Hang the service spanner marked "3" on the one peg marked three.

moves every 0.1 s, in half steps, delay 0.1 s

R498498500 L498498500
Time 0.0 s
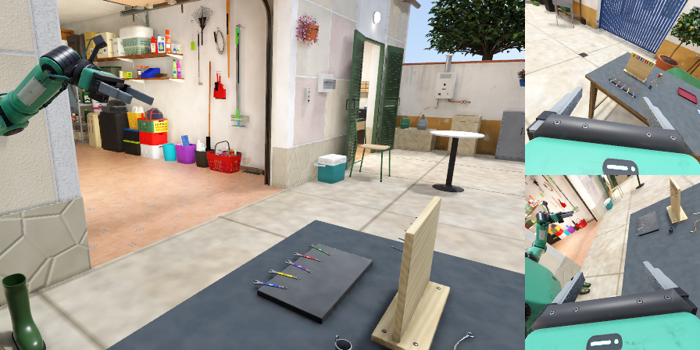C514 R435515284519538591588535467110e380573217 L428507459591539489491494401110e304522507

B500500496
B500500486
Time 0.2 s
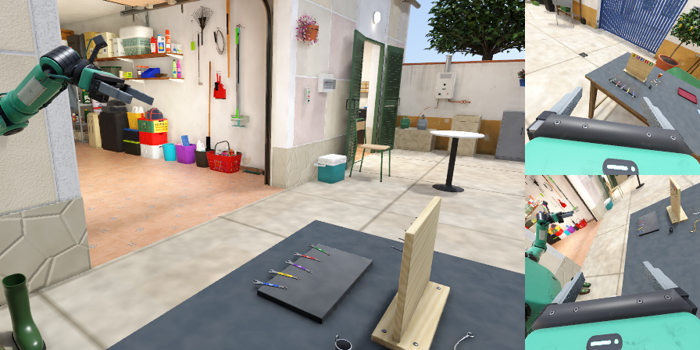C514 R435515284519538590587535467110e380573216 L429507458591539489491494401110e304521507

B500500472
B500500458
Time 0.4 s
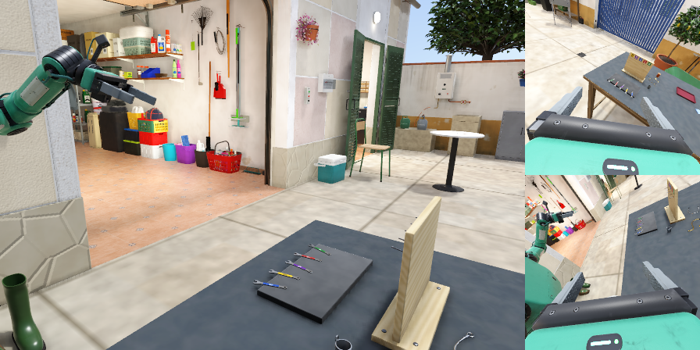C514 R434515281521538590587535465110e378573216 L431507456591539487488494401110e306521508

B500500446
L496498498 B500500436
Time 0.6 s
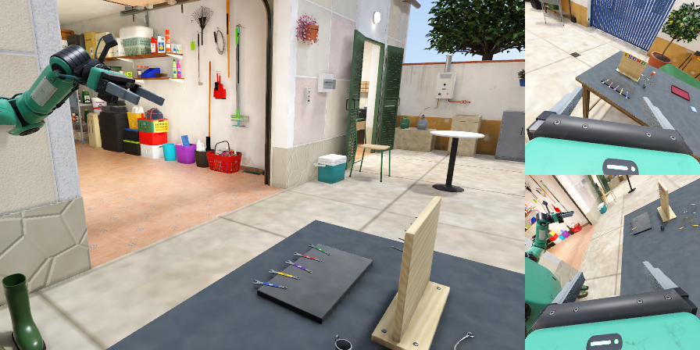C514 R429515273527538588584535459110e371573212 L439507448590539481482494402110e316522508

B500500429
B500500425
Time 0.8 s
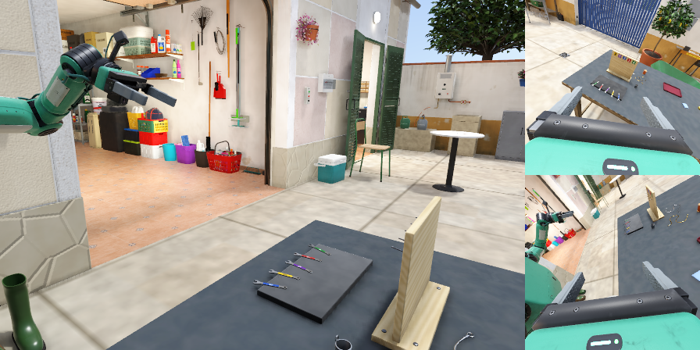C514 R422515263535538585580535451110e358573208 L448507436588539472472494404110e331522508

B500500423
B500500424
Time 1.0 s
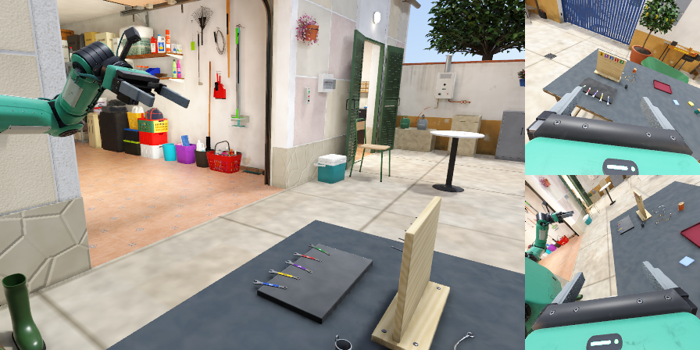C514 R412515252545538581574535443110e343573205 L457507421584539463462494408110e348522506

B500500428
B500500436
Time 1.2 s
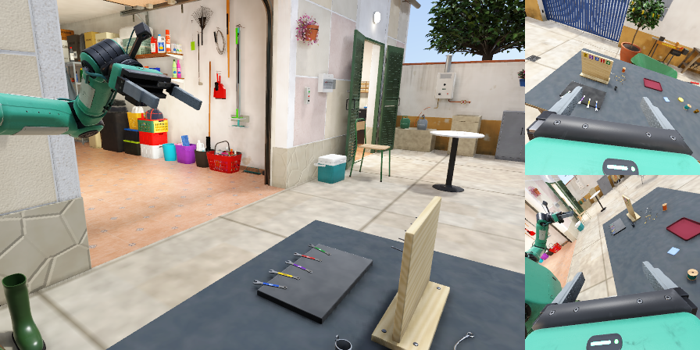C514 R401515243553538575567535435110e328573203 L465507406579539454452494413110e366522501

B500500446
B500500458
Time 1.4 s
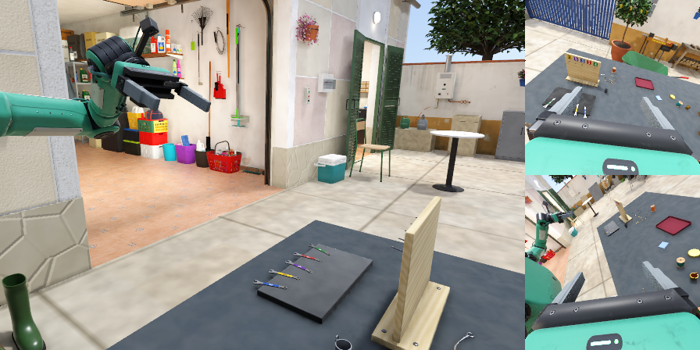C514 R392515236560538570561535429110e314573203 L470507392575539447444494417110e381522496

B500500472
B500500486
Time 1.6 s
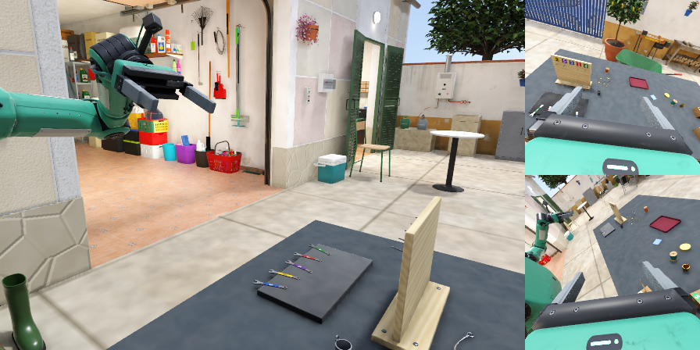C514 R385515231564538566556535425110e302573204 L472507383572539442439494421110e393522491

hold
hold
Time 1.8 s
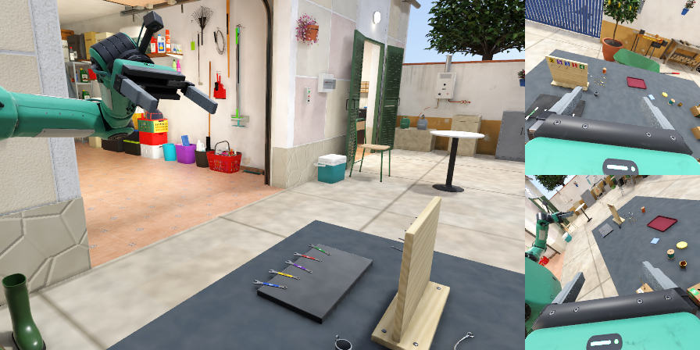C514 R384515231565538566556535425110e301573204 L473507382571539442439494421110e394522490

hold
hold
L506522506500494504500
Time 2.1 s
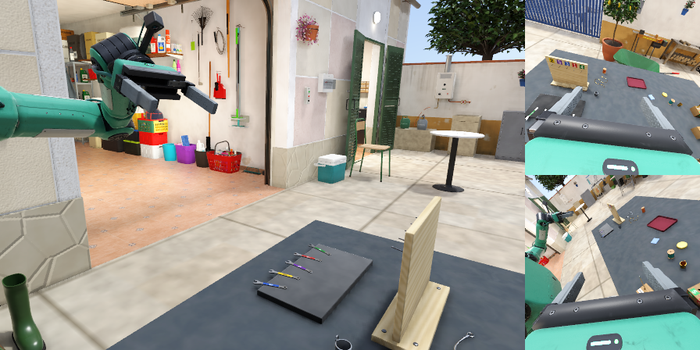C514 R384515231565538566556535425110e301573204 L473507382571539442439494421110e394522490

L517548511502490510460
L529578517505484514460
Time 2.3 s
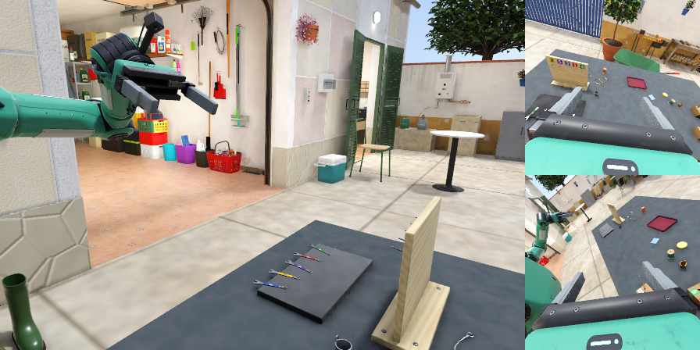C514 R384515231565538566556535425110e301573204 L473509382572540443440493420110e394522490

L535596520507480518460
L537604522511478521460
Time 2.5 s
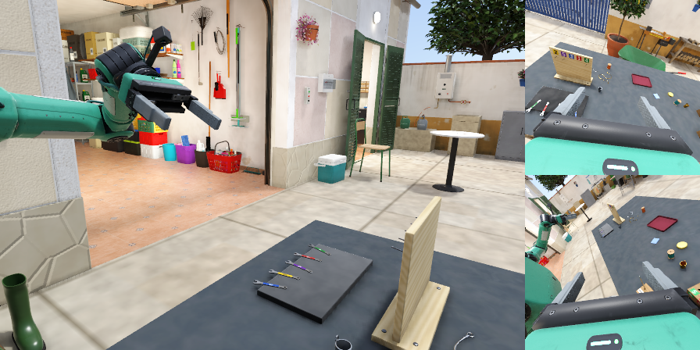C514 R384515231565538566556535425110e301573204 L476516384572544447445492417090e395524489

L537604524517478523460
L537606526521480521460
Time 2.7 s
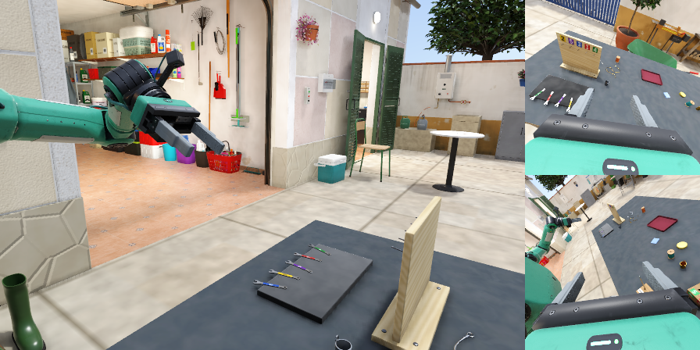C514 R384515231565538566556535425110e301573204 L480528386573552454452491413065e397529488

L537608526523480521477
L535606526523482521500
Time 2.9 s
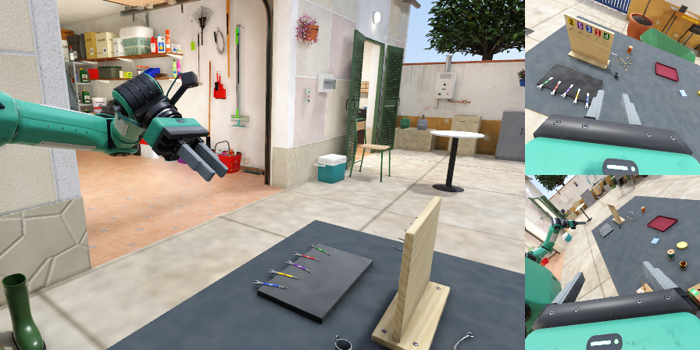C514 R384515231565538566556535425110e301573204 L485539389571560464459494409025e400535484

L535602524523482519500
L535604524525484515500
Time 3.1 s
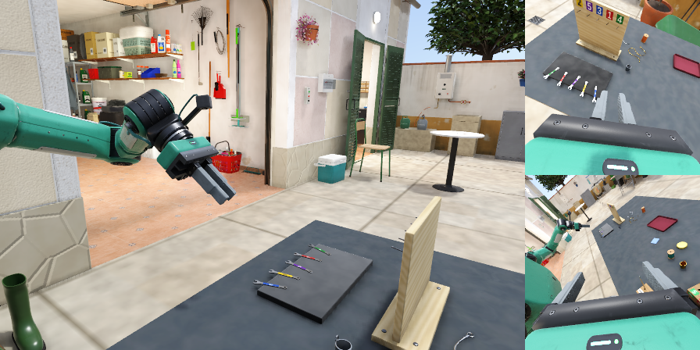C514 R384515231565538566556535425110e301573204 L489550391568568473465498406020e404540481

L533602520523486513500
L529590519518488509500
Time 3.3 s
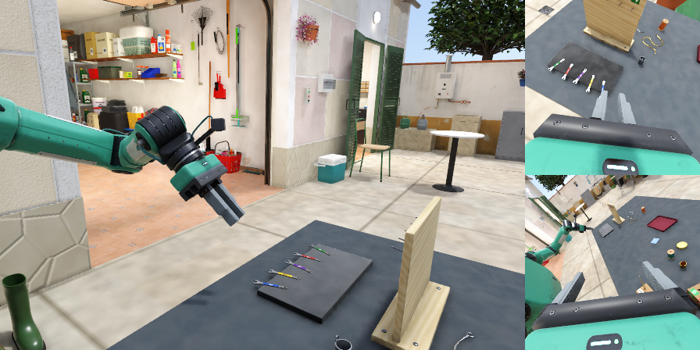C514 R384515231565538566556535425110e301573204 L493562394565574484471505405020e406546477

L525576515514490505500
L519556511510492502500
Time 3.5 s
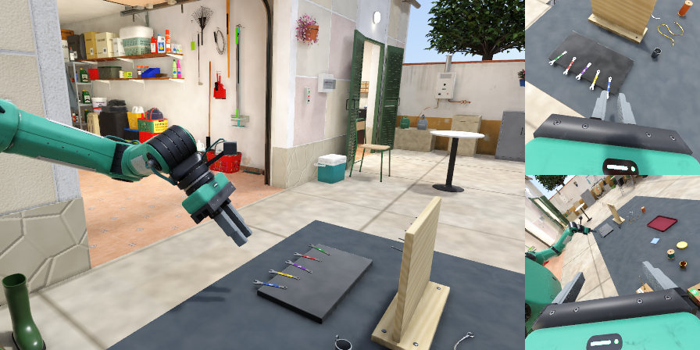C514 R384515231565538566556535425110e301573204 L496572396562578492474510404020e408550473

L514538505508494502500
L506518504
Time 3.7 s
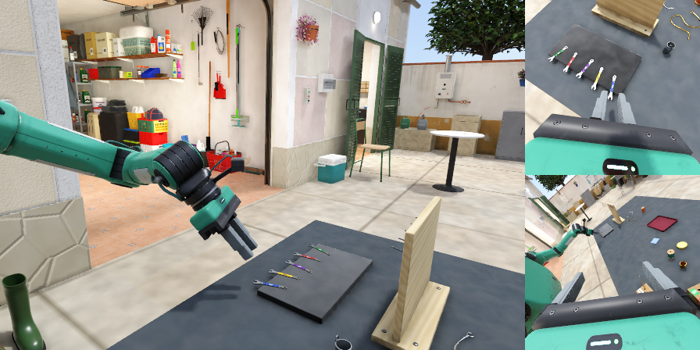C514 R384515231565538566556535425110e301573204 L498578397562579496477514404020e409553471

hold
L498500502
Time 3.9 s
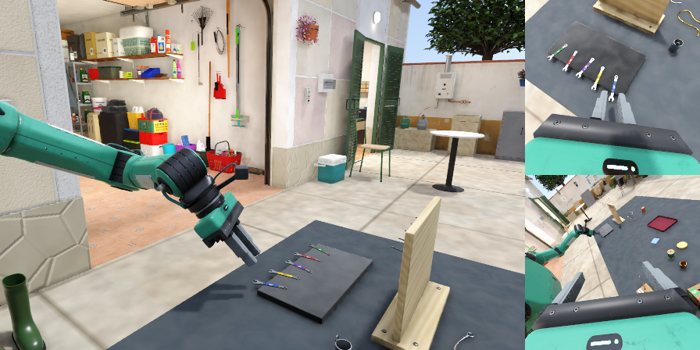C514 R384515231565538566556535425110e301573204 L499581397561579499478516404020e409554470

hold
L500500500500500502500
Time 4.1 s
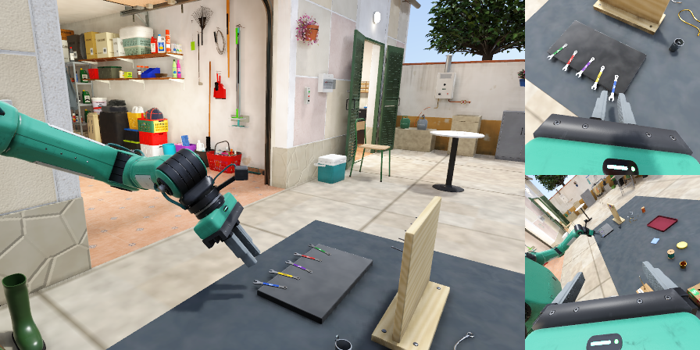C514 R384515231565538566556535425110e301573204 L499581397561579499478516404020e409554470

L506502500500500510500
L512504499501500522500
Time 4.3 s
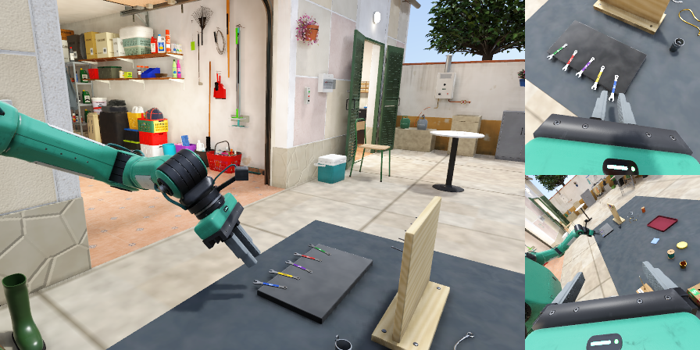C514 R384515231565538566556535425110e301573204 L499581397561579499478515404020e410554470

L516508499501502530500
L516512499502502534500
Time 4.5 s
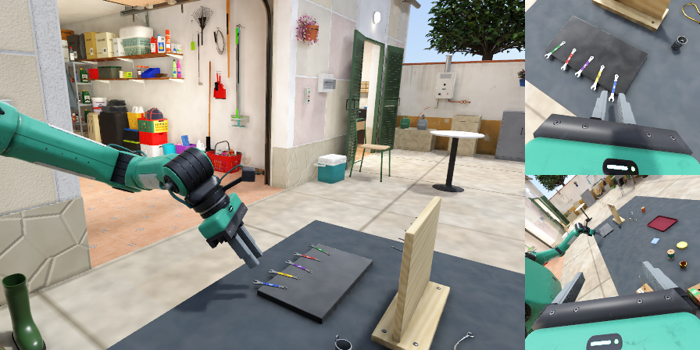C514 R384515231565538566556535425110e301573204 L501582397553585499477514404020e414555466

L516516499502502534500
L514516497502502536500
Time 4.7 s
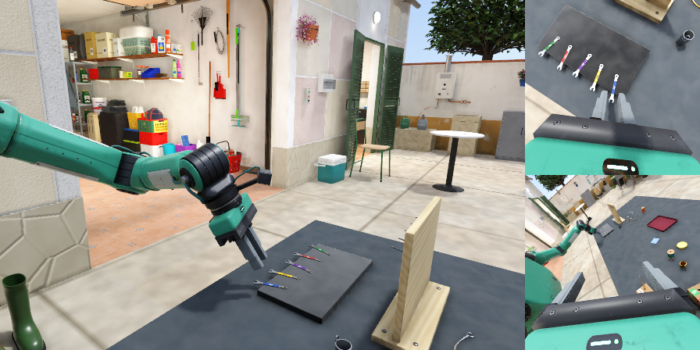C514 R384515231565538566556535425110e301573204 L503583397545590499475512404020e416555464

L512518499502500536500
L512520499502500534500
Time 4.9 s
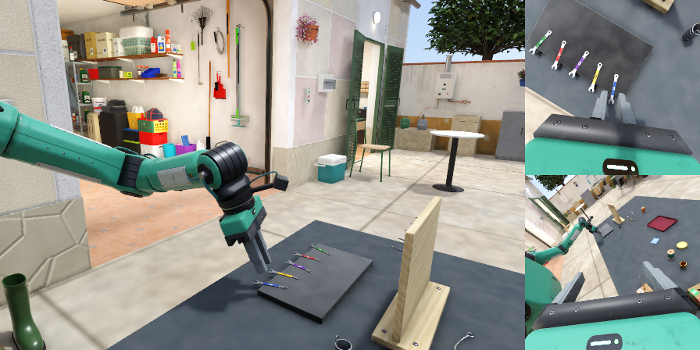C514 R384515231565538566556535425110e301573204 L504585397532595499473509404020e421555459

L510524500502502534500
L508526500502502534500
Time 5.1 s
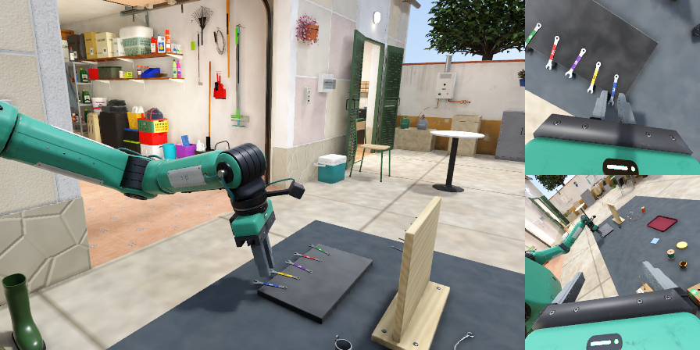C514 R384515231565538566556535425110e301573204 L506588396520598500472505404020e425555454

L504526500501500526500
L500524500501500516500
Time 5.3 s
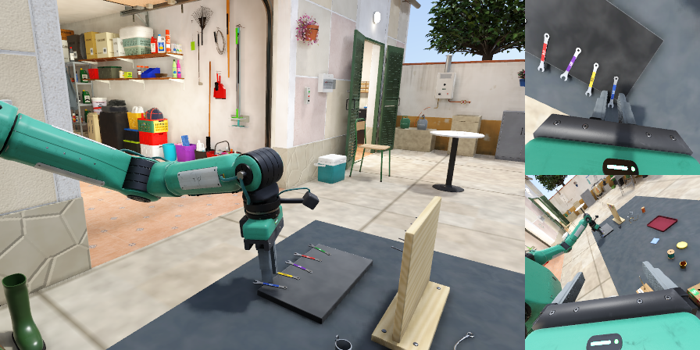C514 R384515231565538566556535425110e301573204 L507591396507600500470502405020e429555450

L498518502
L500512500
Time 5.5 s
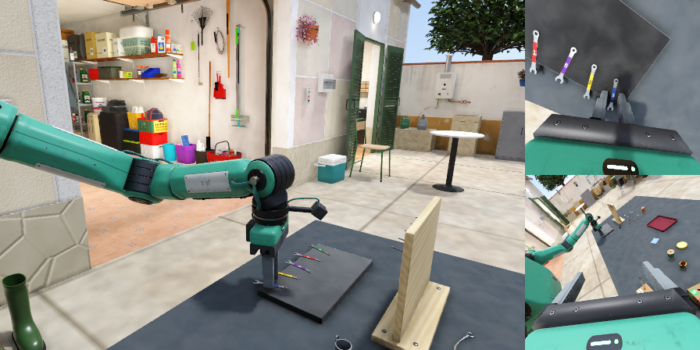C514 R384515231565538566556535425110e301573204 L507593396501600500470500405020e430555447

L500506500
hold
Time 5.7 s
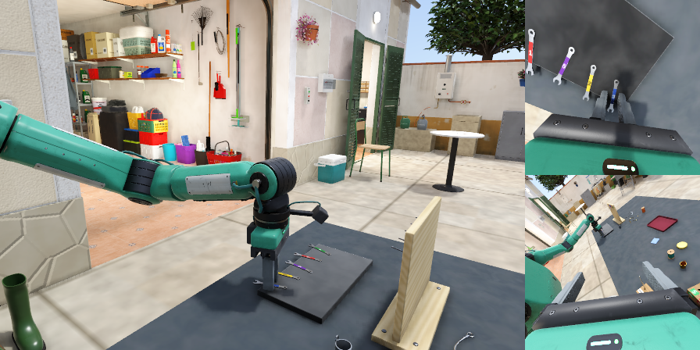C514 R384515231565538566556535425110e301573204 L507594396500600500470500405020e430555447

hold
L500506500500500500480
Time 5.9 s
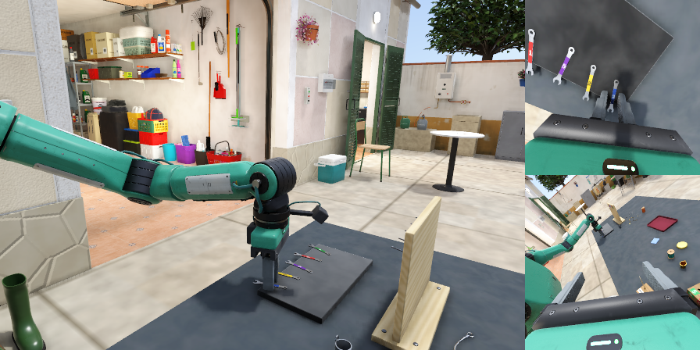C514 R384515231565538566556535425110e301573204 L507594396500600500470500405020e430555446

hold
hold
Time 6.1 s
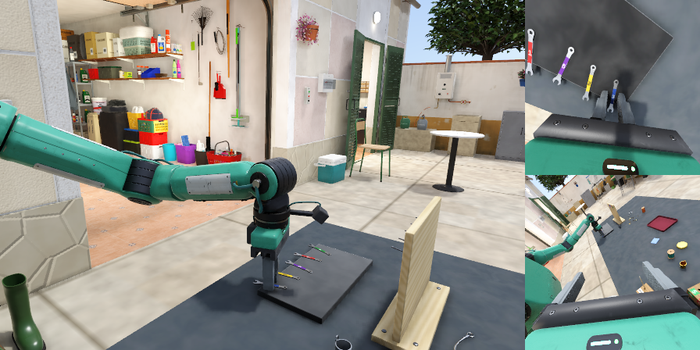C514 R384515231565538566556535425110e301573204 L507594396500600500470500405008e431555446

L498506504
hold
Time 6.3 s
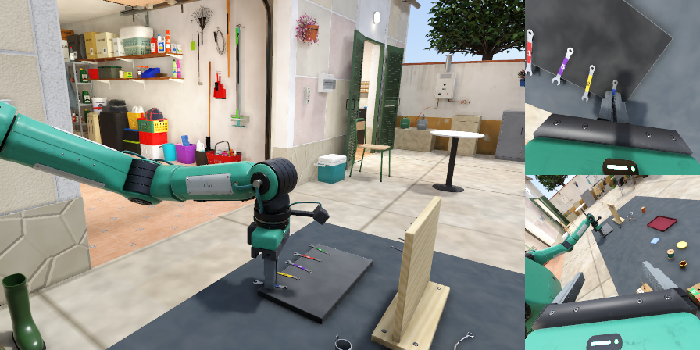C514 R384515231565538566556535425110e301573204 L507594396500600500470500405005e431555446

hold
L502488504498500494500
L508468504495502488500
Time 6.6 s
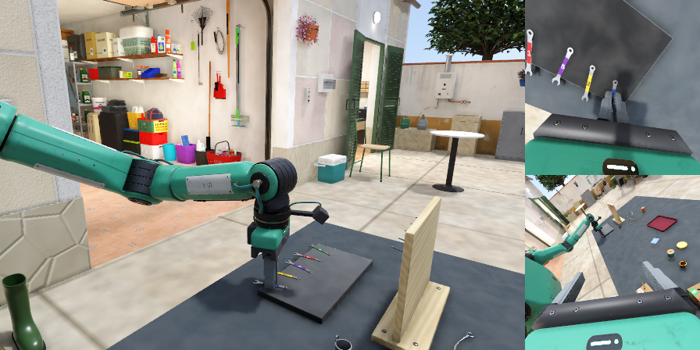C514 R384515231565538566556535425110e301573204 L507594396500600500470500405005e431555446

L514452503489504479500
L520450501485506471500
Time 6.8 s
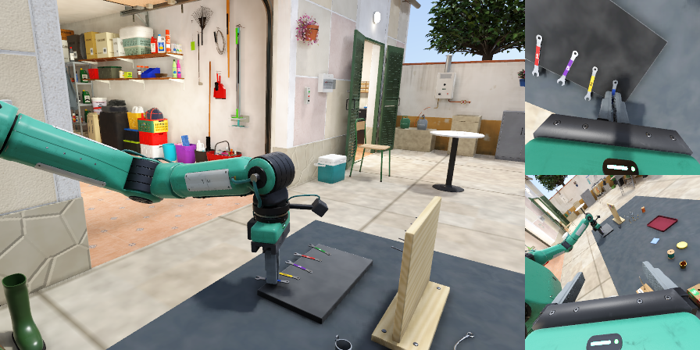C514 R384515231565538566556535425110e301573204 L508591396505600497469499405005e430555448

L526454501482508467500
L532460500482508467500
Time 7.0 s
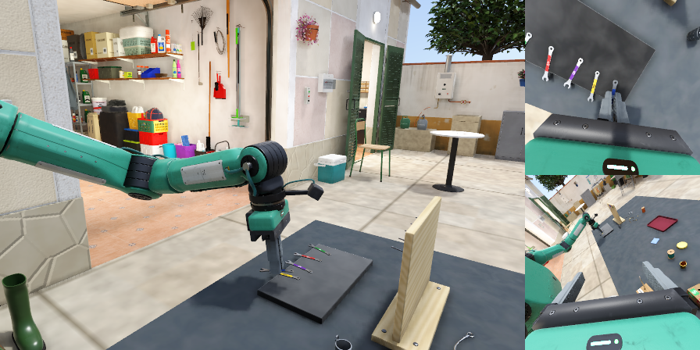C514 R384515231565538566556535425110e301573204 L512584396519598490466497406005e427553453

L536462500482506467500
L540464500482506467500
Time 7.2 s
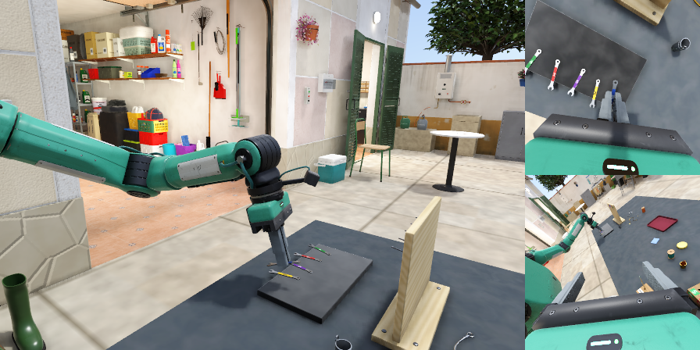C514 R384515231565538566556535425110e301573204 L515582396527595485464496407005e426553455

L544464498482508467500
L548468498482508467500
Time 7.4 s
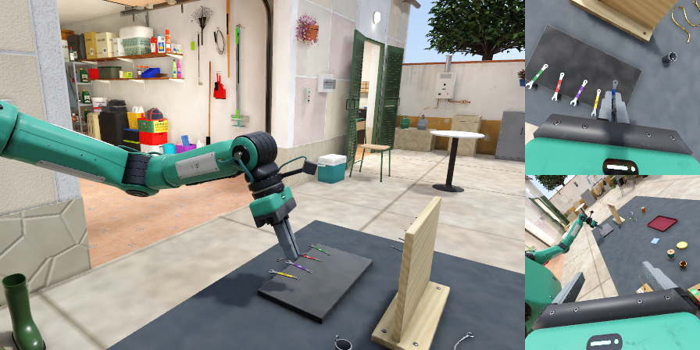C514 R384515231565538566556535425110e301573204 L519578396538590478461494408005e424553457

L550468498482506467500
L552472497482506467500
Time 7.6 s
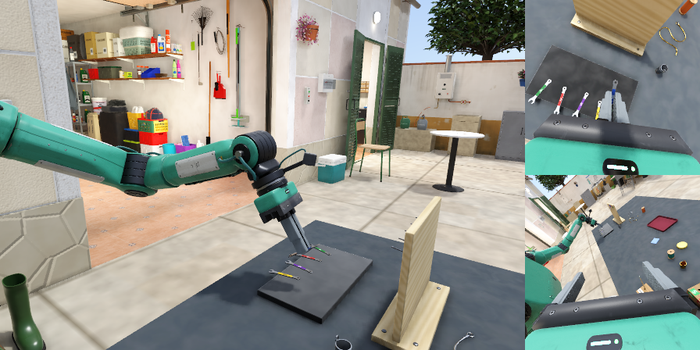C514 R384515231565538566556535425110e301573204 L524575396547583472458494410005e422554458

L554472495482506465500
L554474493484508465500
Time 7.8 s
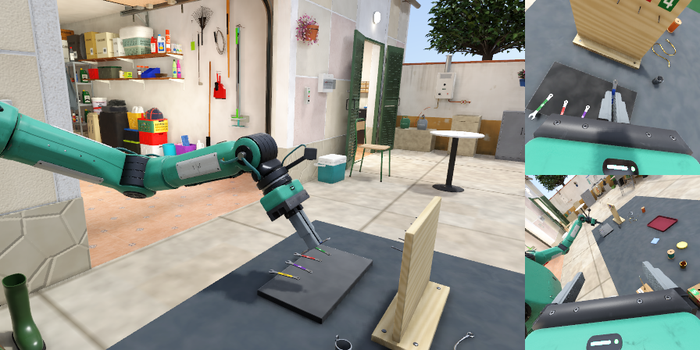C514 R384515231565538566556535425110e301573204 L530572396556575466455493411005e421555459

L554478493484508467500
L556478491482506467500
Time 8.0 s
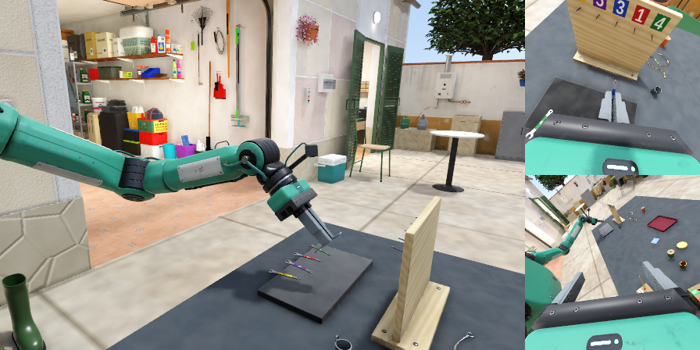C514 R384515231565538566556535425110e301573204 L536570395564566460452494413005e421557458

L554484489482506467500
L554486489482506467500e506532464
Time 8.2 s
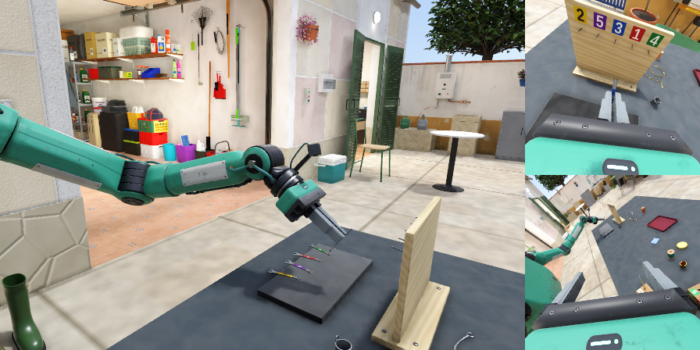C514 R384515231565538566556535425110e301573204 L542568394570555455449494414005e421559456

L551488485482506467500
L549488484482506467500
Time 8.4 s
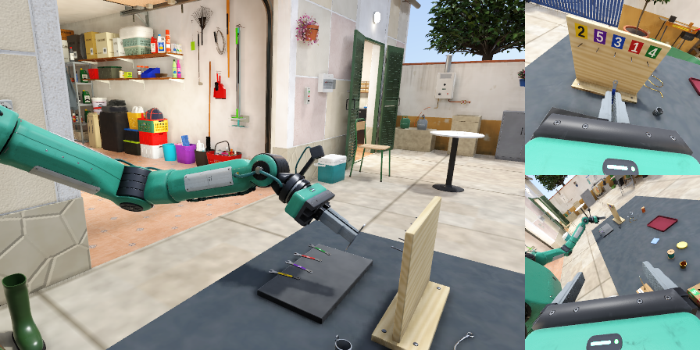C514 R384515231565538566556535425110e301573204 L548567393575544450446495416005e421562453

L547490484484506465500
L545494484484506467500
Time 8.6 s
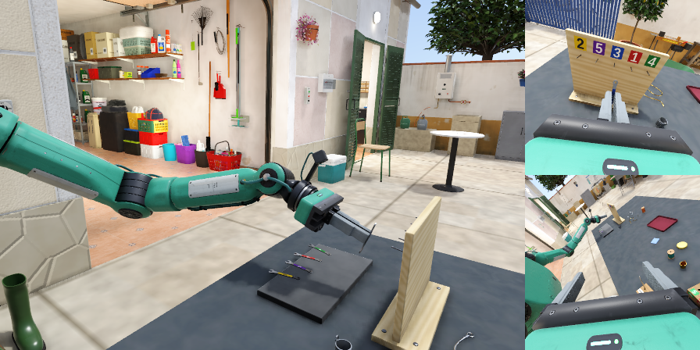C514 R384515231565538566556535425110e301573204 L553566391578531446444497417005e422565449

L539500482487504475500
L531500482491502484500
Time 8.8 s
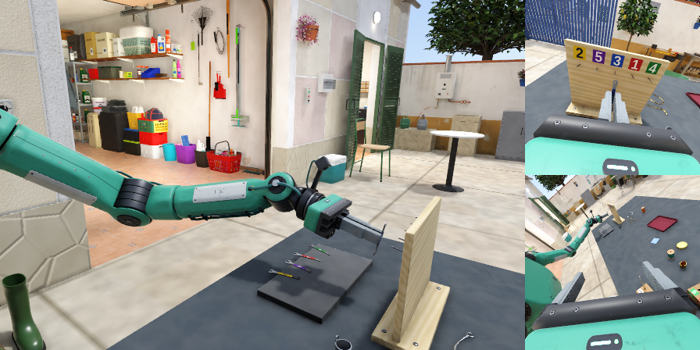C514 R384515231565538566556535425110e301573204 L559566389580517442441499419005e425569440

L517498487
L506496496500500496500
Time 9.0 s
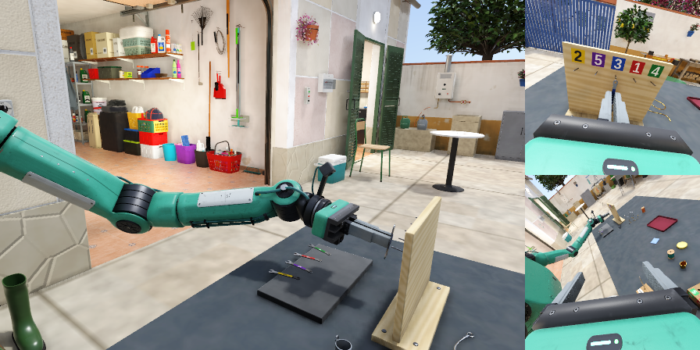C514 R384515231565538566556535425110e301573204 L562566387580514442441499419005e427569436

hold
L496500502500500500500
